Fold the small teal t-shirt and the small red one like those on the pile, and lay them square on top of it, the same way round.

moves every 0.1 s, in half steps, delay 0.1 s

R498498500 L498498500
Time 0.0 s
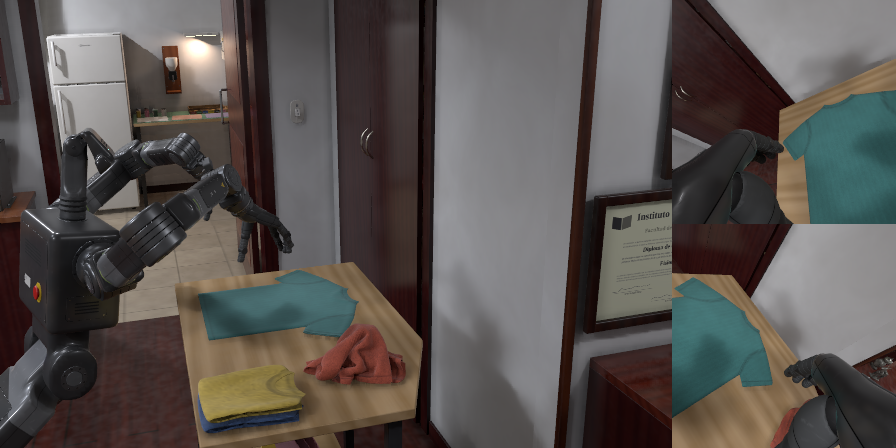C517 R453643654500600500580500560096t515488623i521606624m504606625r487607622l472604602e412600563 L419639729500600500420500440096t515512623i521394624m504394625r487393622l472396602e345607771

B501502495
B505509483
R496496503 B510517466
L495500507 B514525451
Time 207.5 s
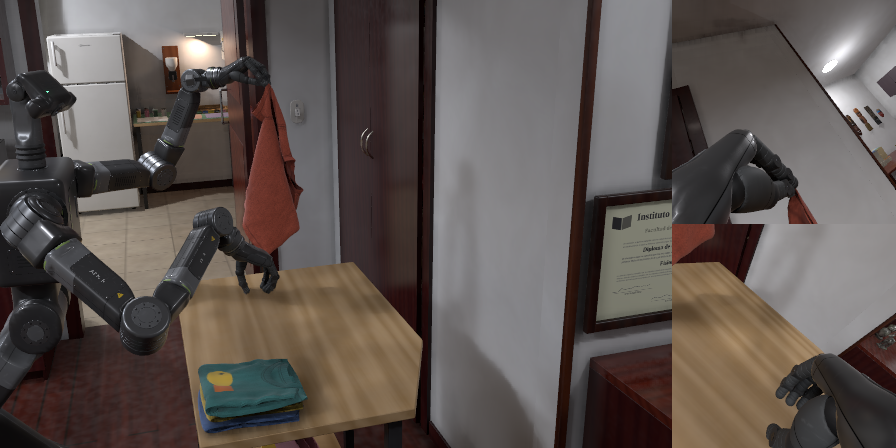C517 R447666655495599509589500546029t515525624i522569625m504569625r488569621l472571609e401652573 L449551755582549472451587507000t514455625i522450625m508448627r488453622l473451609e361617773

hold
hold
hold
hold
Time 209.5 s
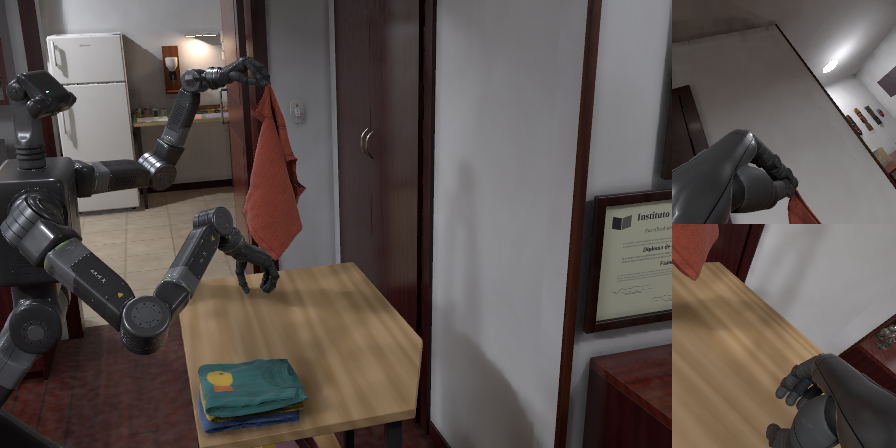C517 R447666655495599509589500546029t515525624i522569625m504569625r488569621l472571609e400652573 L449551756583549472451587506000t514455625i522450625m508448627r488453622l473451609e361617773

hold
hold
hold
hold
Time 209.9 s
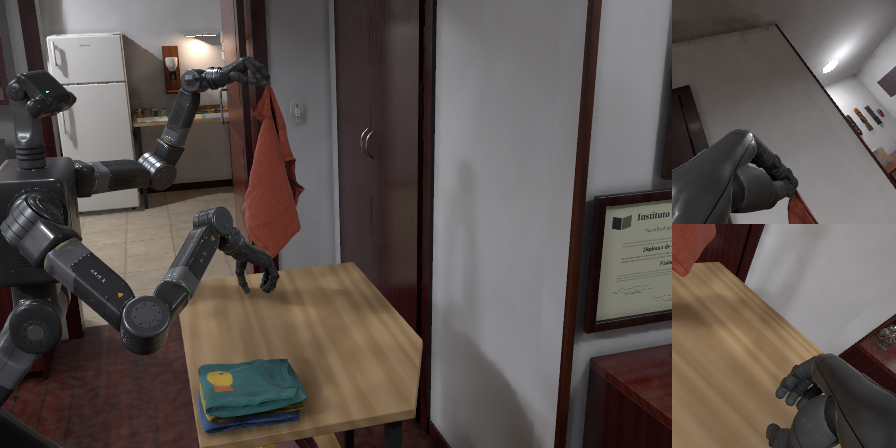C517 R447666655495599509589500546029t515525624i522569625m504569625r488569621l472571609e400652573 L449551756583549472451587506000t514455625i522450625m508448627r488453622l473451609e361617773

hold
hold
hold
hold
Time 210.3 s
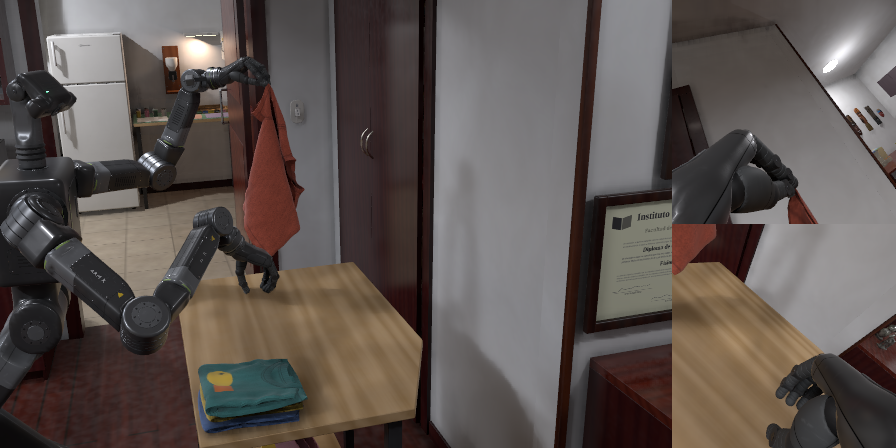C517 R447666655495599509589500546029t515525624i522569625m504569625r488569621l472571609e400652573 L449551756583549472451587506000t514455625i522450625m508448627r488453622l473451609e361617773

hold
hold
hold
hold
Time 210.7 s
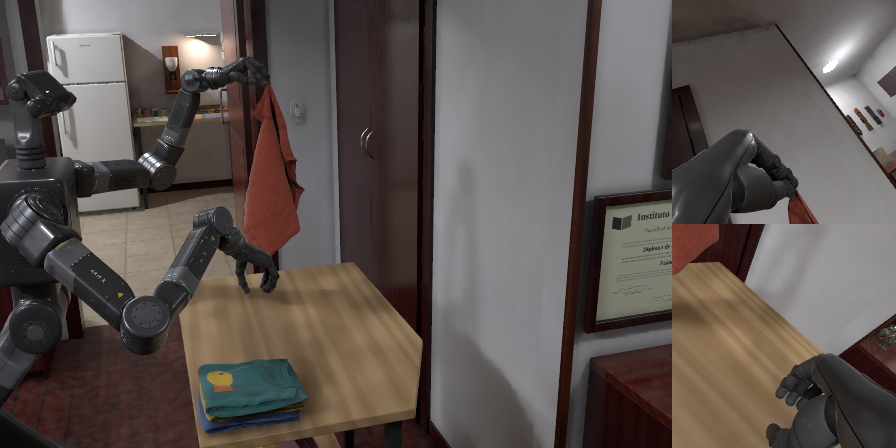C517 R447666655495599509589500546029t515525624i522569625m504569625r488569621l472571609e400652573 L449551756583549472451587506000t514455625i522450625m508448627r488453622l473451609e361617773

hold
hold
hold
hold
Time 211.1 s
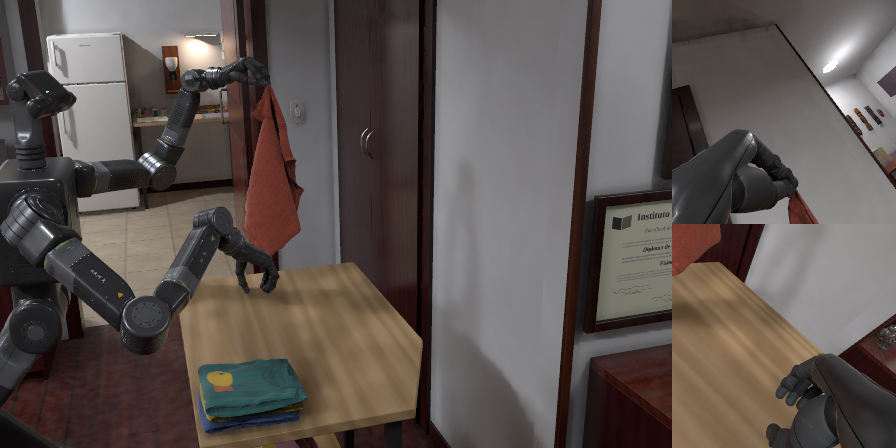C517 R447666655495599509589500546029t515525624i522569625m504569625r488569621l472571609e400652573 L449551756583549472451587506000t514455625i522450625m508448627r488453622l473451609e361617773

hold
hold
hold
hold
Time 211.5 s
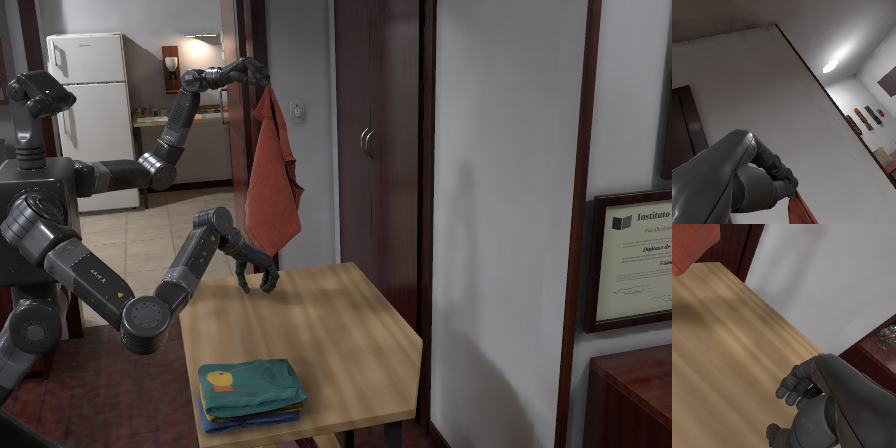C517 R447666655495599509589500546029t515525624i522569625m504569625r488569621l472571609e400652573 L449551756583549472451587506000t514455625i522450625m508448627r488453622l473451609e361617773

hold
hold
hold
hold
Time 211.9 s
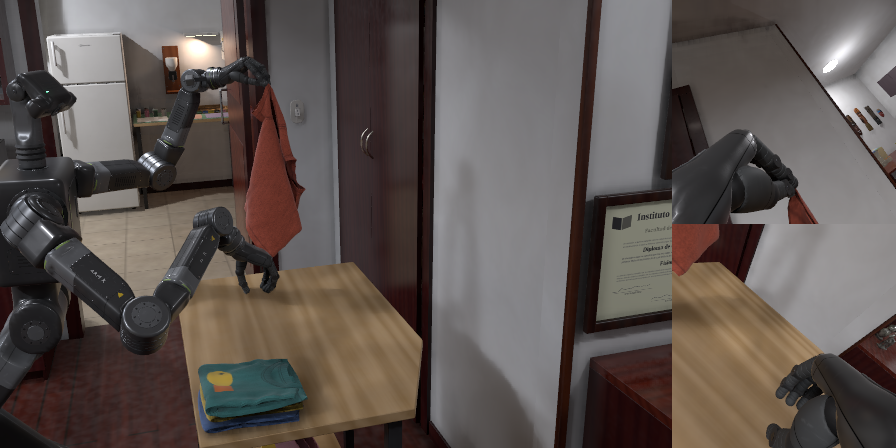C517 R447666655495599509589500546029t515525624i522569625m504569625r488569621l472571609e400652573 L449551756583549472451587506000t514455625i522450625m508448627r488453622l473451609e361617773

hold
hold
hold
hold
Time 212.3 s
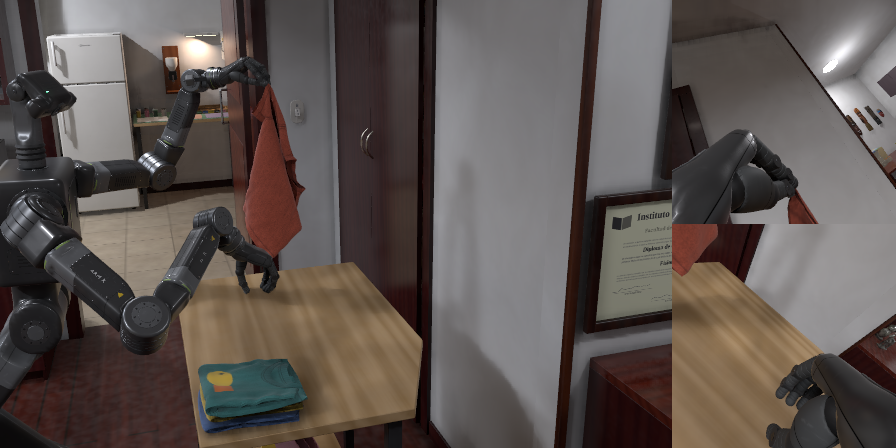C517 R447666655495599509589500546029t515525624i522569625m504569625r488569621l472571609e400652573 L449551756583549472451587506000t514455625i522450625m508448627r488453622l473451609e361617773

hold
hold
hold
hold
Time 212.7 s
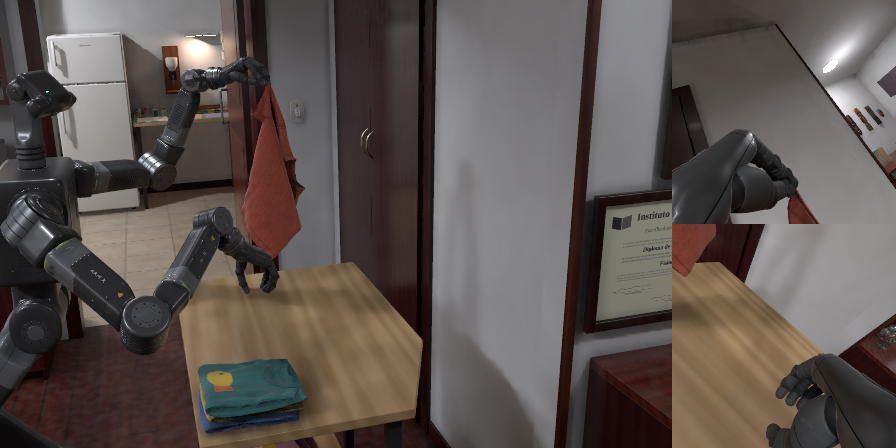C517 R447666655495599509589500546029t515525624i522569625m504569625r488569621l472571609e400652573 L449551756583549472451587506000t514455625i522450625m508448627r488453622l473451609e361617773

hold
hold
hold
hold
